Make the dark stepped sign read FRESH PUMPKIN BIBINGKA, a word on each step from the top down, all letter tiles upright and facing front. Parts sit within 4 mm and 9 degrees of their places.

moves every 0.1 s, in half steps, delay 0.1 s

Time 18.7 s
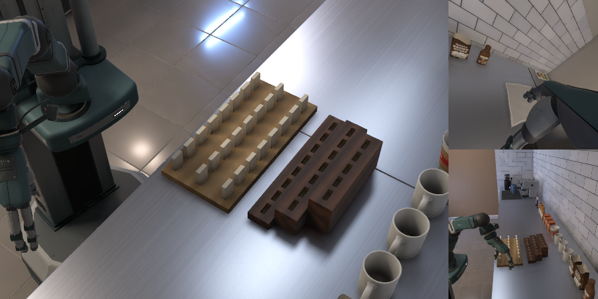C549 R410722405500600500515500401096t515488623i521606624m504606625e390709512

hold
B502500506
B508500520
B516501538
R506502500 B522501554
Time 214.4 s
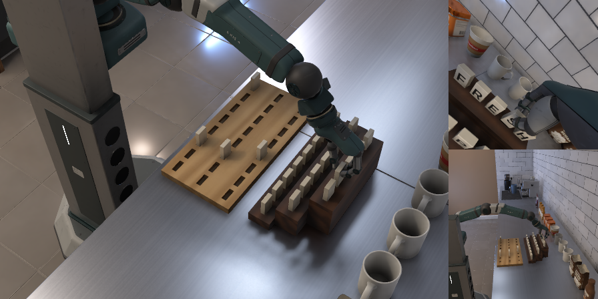C549 R560769467497600495580499440007t516535624i524556626m507557625e471701542

R500510500
R500510500
R500508500
hold
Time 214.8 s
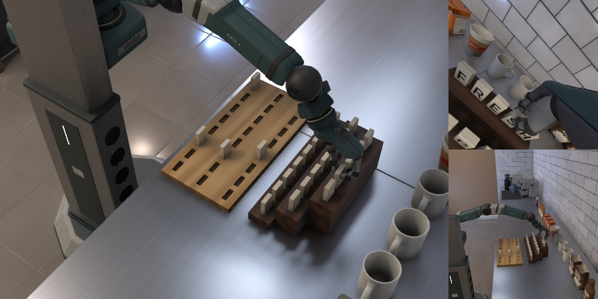C549 R560772467497600495580500440007t516535624i524556626m507557625e471702541

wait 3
R500502500t501508498i499495499m500497499
R500506500t500501500i500499500m500499500
Rt500498500i500502500m500502500
Rt500496500i500504500m500504500
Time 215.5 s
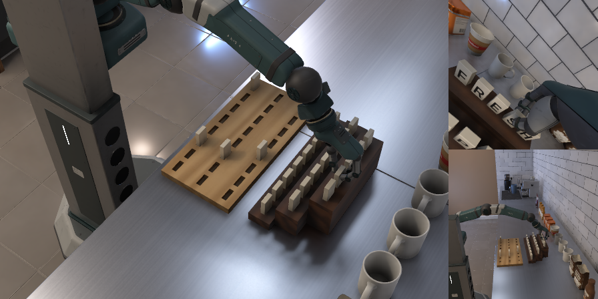C549 R560772467497600495580499440009t515534624i524557626m507558625e471702541

Rt500492500i501513500m500510500
Rt500492500i500510499
Rt500496500i500506499m500505500
R500496500t500494500i499506500m500507500
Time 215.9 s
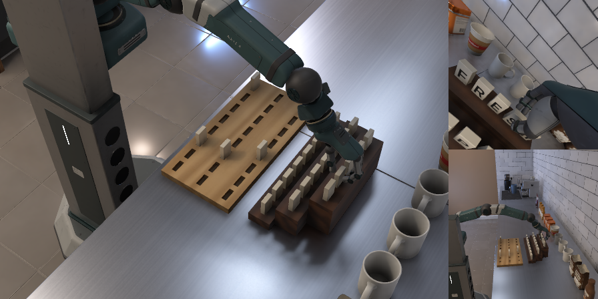C549 R560772467497600495580499440025t515527624i524567626m507566625e471702541

R498484501t500489500i500511500m500512500
R497468503
R494452507
R482442520
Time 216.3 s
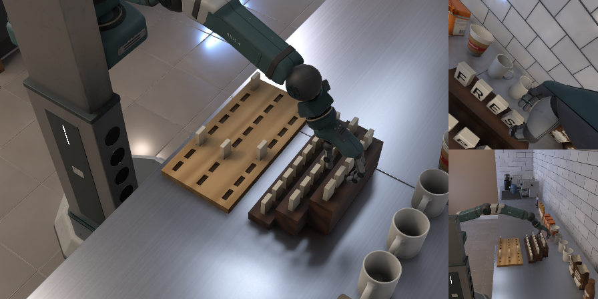C549 R560769468497600495580499440045t515517624i524577625m507577625e471700542

R463444541i500501500
R447450559
R434462571
R430474577503500501500
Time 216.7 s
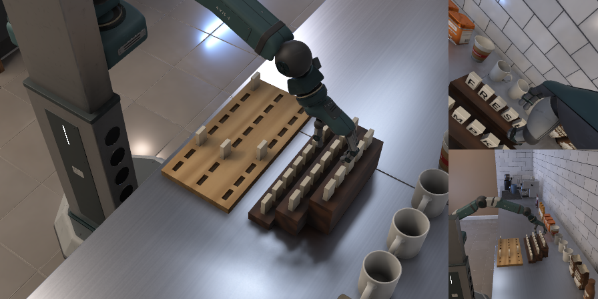C549 R553758475498600495580499440050t515515624i524579625m507579625e464683548

R429482579503500501500
R429486579
R429490579503500501500
R429492579503500501500
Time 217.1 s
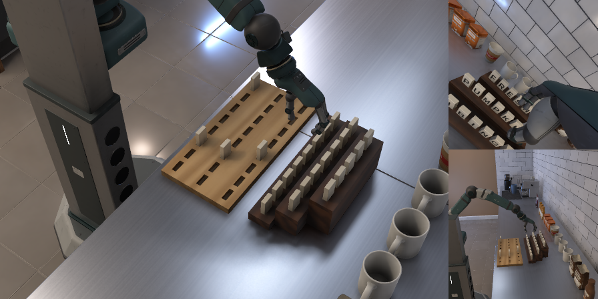C549 R536753493498600496580499440050t515515624i524579625m507579625e449662563

R429494579503500501500
R433496578503500501500
R440498568503500501500
R453500554503500501500
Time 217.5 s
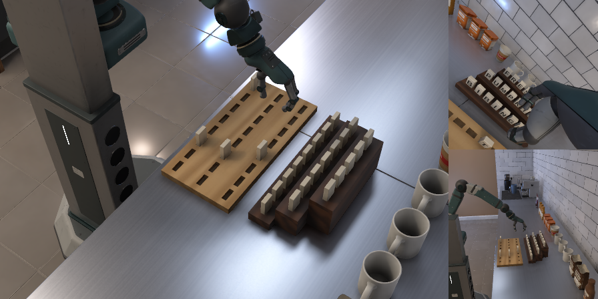C549 R523752508499600497580499440050t515515624i524579625m507579625e439654571

R470502536
R482502520
hold
R499500503
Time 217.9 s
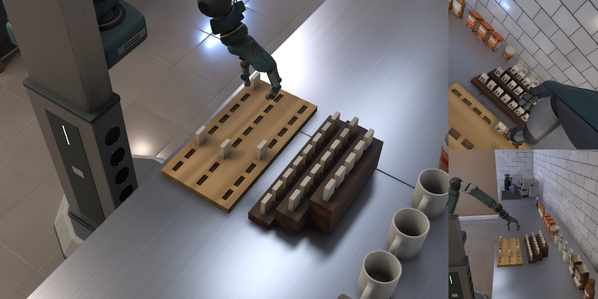C549 R515752516499600498580500440050t515515624i524579625m507579625e433650577

hold
hold
hold
hold
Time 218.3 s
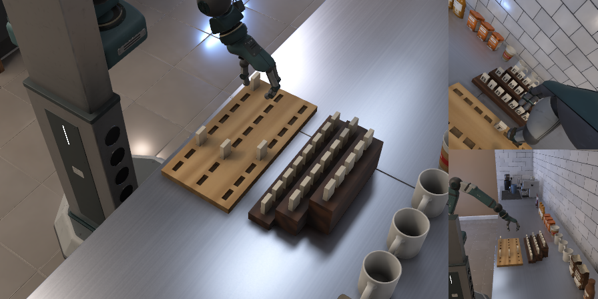C549 R515752517499600498580500440050t515515624i524579625m507579625e433650577

hold
hold
hold
hold
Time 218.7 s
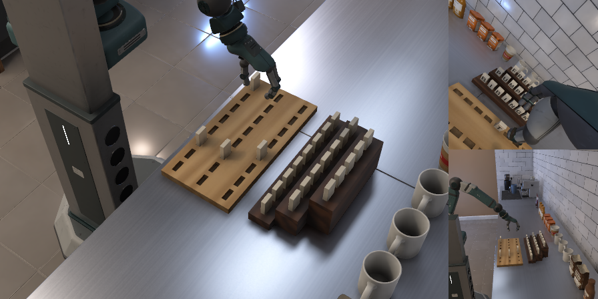C549 R515752517499600498580500440050t515515624i524579625m507579625e433651577

done
